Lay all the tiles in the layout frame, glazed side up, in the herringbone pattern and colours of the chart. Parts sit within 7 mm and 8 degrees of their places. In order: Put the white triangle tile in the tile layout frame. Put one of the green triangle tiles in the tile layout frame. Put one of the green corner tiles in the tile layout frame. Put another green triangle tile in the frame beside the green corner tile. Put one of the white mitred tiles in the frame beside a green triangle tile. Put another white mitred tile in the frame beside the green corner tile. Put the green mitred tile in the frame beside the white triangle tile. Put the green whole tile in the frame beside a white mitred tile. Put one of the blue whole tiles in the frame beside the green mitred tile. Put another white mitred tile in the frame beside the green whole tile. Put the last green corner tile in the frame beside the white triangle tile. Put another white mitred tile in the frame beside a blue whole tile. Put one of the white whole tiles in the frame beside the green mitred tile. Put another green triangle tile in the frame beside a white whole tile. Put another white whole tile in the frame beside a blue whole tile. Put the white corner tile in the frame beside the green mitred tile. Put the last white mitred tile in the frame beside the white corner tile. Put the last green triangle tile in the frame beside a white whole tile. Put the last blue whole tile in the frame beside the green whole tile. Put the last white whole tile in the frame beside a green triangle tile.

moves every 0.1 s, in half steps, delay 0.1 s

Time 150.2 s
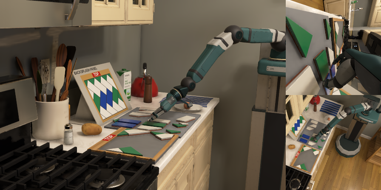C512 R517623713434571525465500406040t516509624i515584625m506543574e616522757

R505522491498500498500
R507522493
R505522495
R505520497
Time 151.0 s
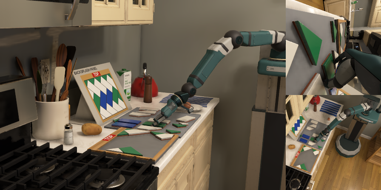C512 R519630711435572524465500406040t515509624i515584625m506543574e617528756

hold
hold
Rt499500500
hold
hold
Rt500499500
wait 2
Rt501505500i500495500
hold
Ri500495500
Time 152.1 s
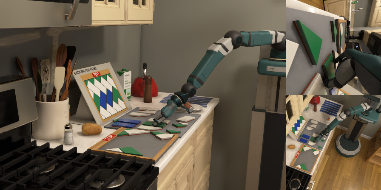C512 R519630711435572524465500406036t515511624i515582625m506543574e617528756

Rt500504500i500495500
Ri500499500
Rt500499500i500499500
Rt501503500i501495500m500500499
Rt501508499i501491499m500500497
Rt501511499i501489499
Rm500500497
R502496500t501512499i501489499m500500497
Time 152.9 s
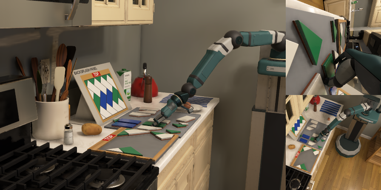C512 R519630711435572524465500406031t515515624i515578626m506543572e617528756

R502486500i501489498m500500497
R500476500m500500497
R498468500m500500497
R500472500
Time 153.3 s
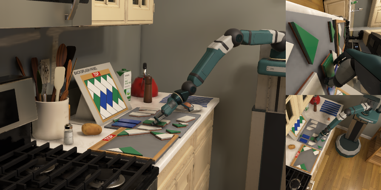C512 R519627711435572524465500406031t516515624i516577625m506543568e617526756

R500484500m500500497
hold
hold
R499480508495508493500m500501498
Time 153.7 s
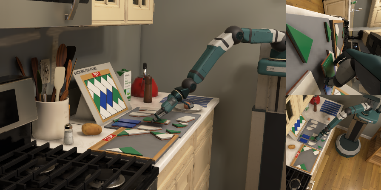C512 R519624711435572524465500406031t516515624i516577625m507544565e617522756

R498460514488516486500
R497444522479526477500
R496444530472536469500
R493454533469542467500
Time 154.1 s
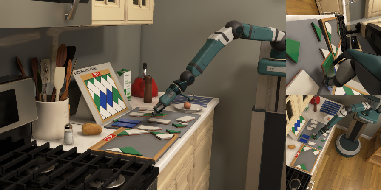C512 R519616715448582523452495412031t516515624i516577625m506544563e617516757

R494472538469546465500
R494486540469548465500
R494494538469550467500
R494504538470550469500
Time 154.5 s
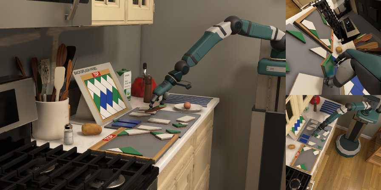C512 R519611722477596515424492435031t516515624i516577625m506545563e616510762

R495508536474546474500
R496508530481538479500
R499508522486528486500
R500506512493514493500
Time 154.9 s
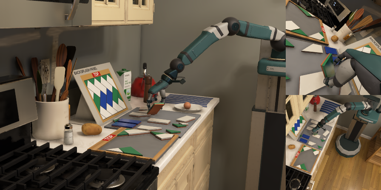C512 R519613728498600502407499463031t516515624i516577625m506545563e614512766

R499502504498504498500
hold
hold
R500498502500500500500 B503500500
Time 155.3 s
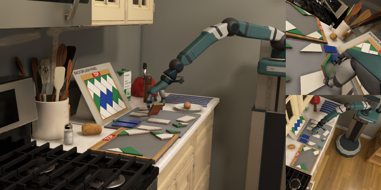C512 R519614729500600500406500467031t516515624i516577625m506545563e614512767

B513500503
R500500498 B527500507
B541500511
B552501514
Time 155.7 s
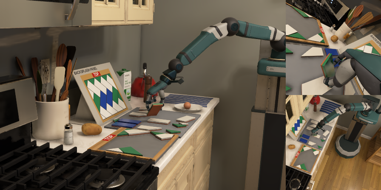C512 R517614720500600499406500466031t516515624i516577625m507545563e612512761

B559501517
B562501516
B560501515
B555501515
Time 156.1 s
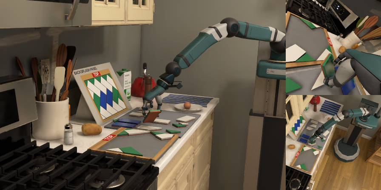C512 R512614688500600500408500461031t516515624i516577625m506545563e606512735

B547501512
Rt499511499 B535500508
B521500505
hold
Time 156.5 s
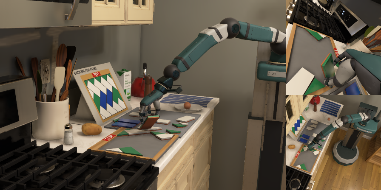C512 R509614665500600500409500458031t515515625i516577625m506545563e601512713

hold
hold
hold
hold
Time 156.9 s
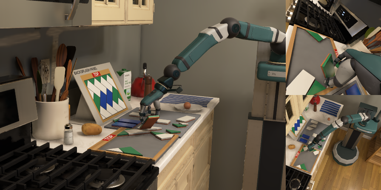C512 R510614665500600500409500458031t514515625i516577625m506545563e601512711

Rt502512498
hold
hold
hold
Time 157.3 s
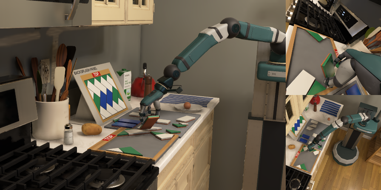C512 R510614664500600500409500458031t515515624i516577625m506545563e601512711

hold
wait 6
R500498498
hold
hold
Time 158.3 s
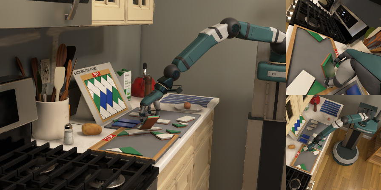C512 R510614664500600500409500458031t515515624i516577625m506545563e601512711

hold
R498508500
R494518499498502500500
R496526499
R498524500
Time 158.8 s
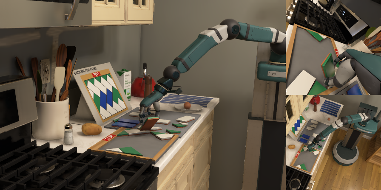C512 R509616664500600499409500459031t515515624i516577625m506545563e600514711

R500518500
R502510498
R503510494
R503514490
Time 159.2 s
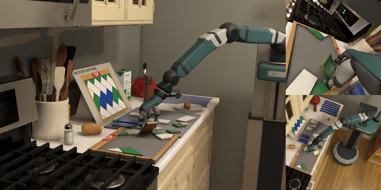C512 R509620664500600499409500459031t515515624i516578625m506545563e600518710

R505516491
R505516491498500500500
R505518493
R503518492
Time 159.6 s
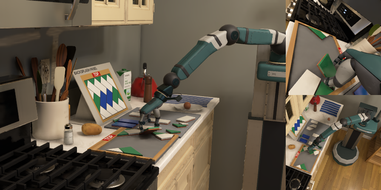C512 R510623662500600498409500459031t515515624i515578625m506545563e600521710

R501512494
hold
R502500500
hold
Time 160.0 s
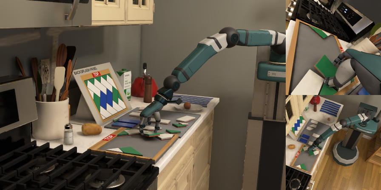C512 R510626661500600498409500459031t515515624i515578625m506545563e600523709

hold
Rt500508499i500492499
Rt500503500i500497500
Rt500499500i500501500
Rt500497500i500503500
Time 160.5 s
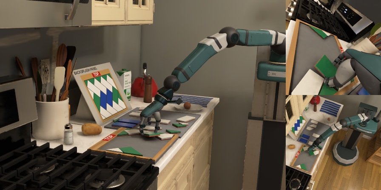C512 R510626661500600498409499459032t515515624i515578625m507545563e600523709

Rt500496500i500504500
Rm500500501
Rm500499505
Rm500500506
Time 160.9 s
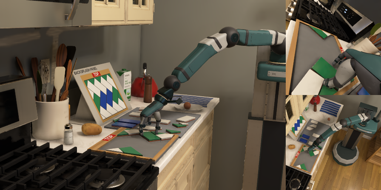C512 R510626661500600498409499459037t515511624i515582625m506545563e600523709

Rm500500506
Rm500500506
hold
Rm500500503
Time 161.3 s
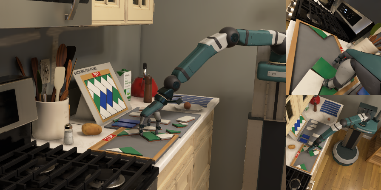C512 R510626661500600498409499459038t515510624i515582625m506544571e600523709

hold
Rt500498500i500503500
R500494500
R500486500
R495480505502498502500
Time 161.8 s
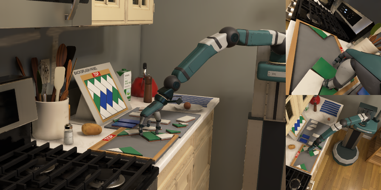C512 R510625661500600498409499459040t515509624i515585625m506544574e600522709

R489478517507492505500
R476480541514482514500
R462484561522472526500
R454492576528468531500
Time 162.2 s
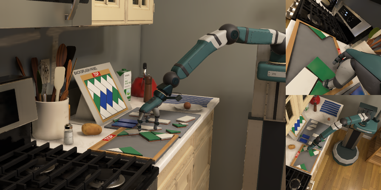C512 R507621665495600503412497453041t515509624i515585625m506544574e600519711

R452498580531466533500
R451504582535466534500
R451506582538468532500
R453508580538472530500
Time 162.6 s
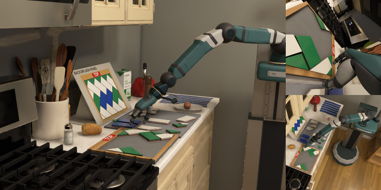C512 R497620682470593521428492432041t515509624i515585625m506544574e597519717

R456512574536474528500
R465516559531480523500
R475514543522486517500
R488508525511494510500
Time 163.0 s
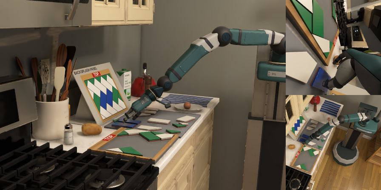C512 R487622697448578535443498418041t515509624i515585625m506544574e595524723

hold
R500500502
hold
hold
hold
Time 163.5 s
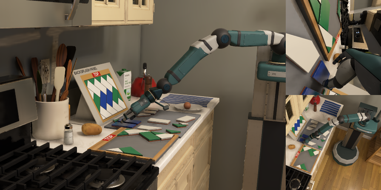C512 R485623700443574537445500416041t515509624i515585625m506544574e594525724

B500500495
B500500481
R500500502 B500500462
R497500504 B500500449
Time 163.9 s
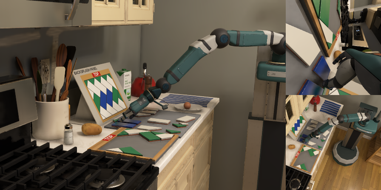C512 R483623707445574539442500418041t515509624i515585625m506544574e593525726

B500500444
R500500500 B500500450
B500500464
B499500484
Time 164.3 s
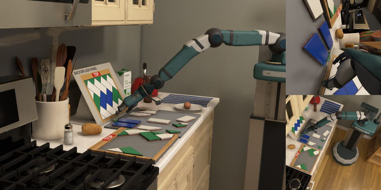C512 R477623738451574547431500428041t515509624i515585625m506544574e589526740

R501498496 B491500497
B478500502
B468500501
R505496507500500500500 B470500499
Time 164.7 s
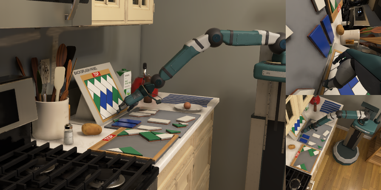C512 R480623745452574548430500429041t515509624i515585625m506544574e591525746

R502500500 B483500500
B495500508
B501500525
R498500498 B501500541
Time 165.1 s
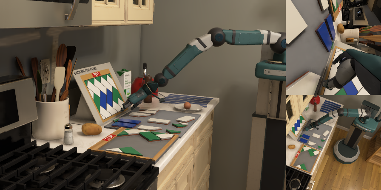C512 R483623748451574547431500428041t515509624i515585625m506544574e595525752

R502496502 B500500548
B500500541
B500500523
hold
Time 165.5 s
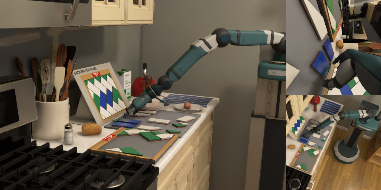C512 R488622723446574540440500420041t515509624i515585625m506544574e597525741

R499500504
hold
hold
hold
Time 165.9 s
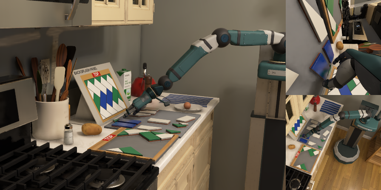C512 R488623723446574540440500420041t515509624i515585625m506544574e598525740

hold
hold
hold
hold
R500512498
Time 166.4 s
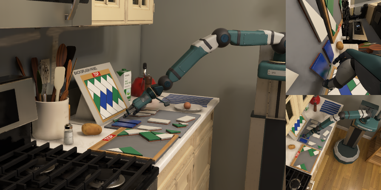C512 R488623723446574540440500420041t515509624i515585625m506544574e598525740

R499526496
R501532494
R503528496
R502520498
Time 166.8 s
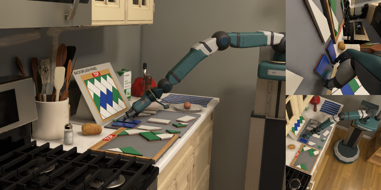C512 R487627722446574540440500420041t515509624i515585625m506544574e598530740

R500512498500500500500
R500504498
R500502500
hold
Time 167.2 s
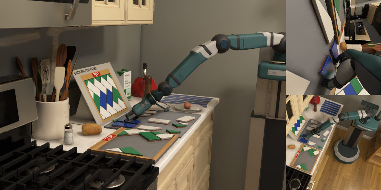C512 R488630722446574540440500420041t515509624i515585625m506544574e598533740

hold
Rt500505500i500495500
hold
Rt500505500i500495500
Rt500504500i500495500
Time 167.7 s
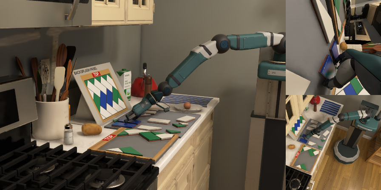C512 R488630722446574540440500420036t515512624i515582625m506544574e598533740

Rt500499500i500499500
Rt501503500i501496500
Rt501508499i501492499m500500497
Rt501511499i501490499
Rm500500497
R500490500t501511499i501489499m500500497
R500480500m500500497
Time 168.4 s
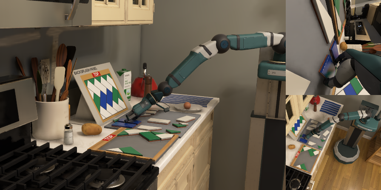C512 R488630722446574540440500420033t515514624i515579625m507544571e598533740

R500470500m500500497
R500468500t500511499m500500497
R502478500
R500490500m500500497
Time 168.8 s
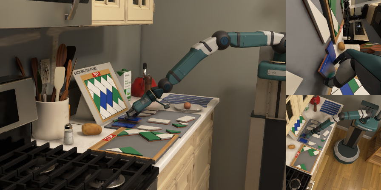C512 R488625722446574540440500420033t516514624i516579625m507544567e598528740

hold
hold
R513484510498502498500m500501498
R527468522496506497500
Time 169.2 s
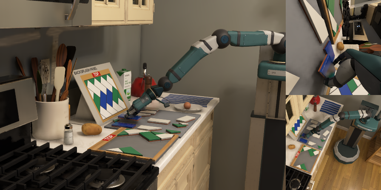C512 R488624722446574540440500420033t516514624i516579625m507544564e598527740

R546452541491512495500
R566448561489518490500
R582458575486522488500
R590478584484526485500
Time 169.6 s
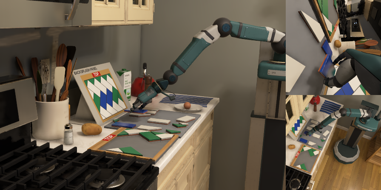C512 R497616730452578540434498425033t516514624i516579625m507545563e600510743

R594492589484530485500
R595496591484530485500
R597498594484532485500
R595498593484534487500
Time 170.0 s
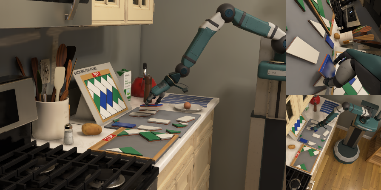C512 R517613747467586538421497439033t516514624i516579625m507545563e605494751

R595502593484536487500
R595504591484536487500
R592508589483536489500
R586510584485536490500
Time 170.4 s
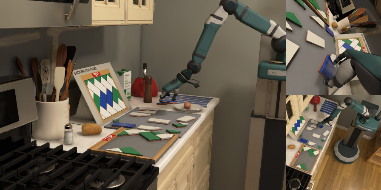C512 R538613764483593533408497461033t516514624i516579625m507545563e610484760

R568510569489530492500
R551510552493522495500
R528506531496512497500
hold
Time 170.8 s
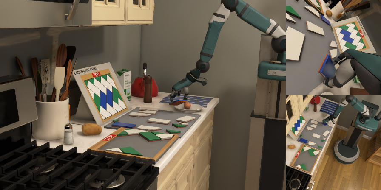C512 R553616778494596527402499481033t516514624i516579625m507545563e613481768

hold
hold
hold
hold
B502500500
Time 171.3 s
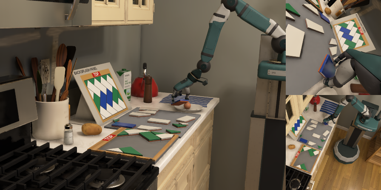C512 R554616779495596526401500483033t516514624i516579625m507545563e613481769

B506500500
B513500500
B520500500
B528500500
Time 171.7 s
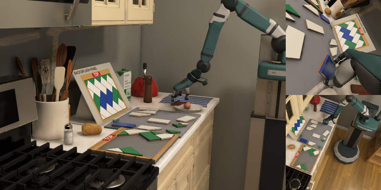C512 R553616777495596526401500483033t516514624i516579625m507545563e612481767

B534500501
B540500501
B546500501
B552500500
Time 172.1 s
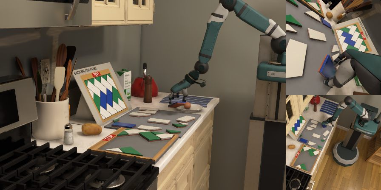C512 R549616764495596526401500483033t516514624i516579625m507545563e607481754

B557500500
B561500500
B565500500
B569500500
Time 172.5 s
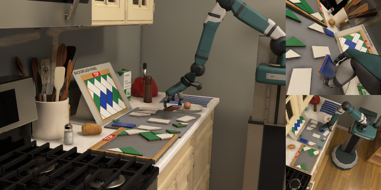C512 R540616742495596526401500483033t516514624i516579625m507545563e599481732

B571500500
B573500501
B575500501
B575500500
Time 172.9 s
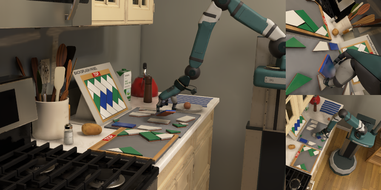C512 R530616714495596526401500483033t516514624i516579625m507545563e588481704

B575500500
B574500500
B572500500
B570500500
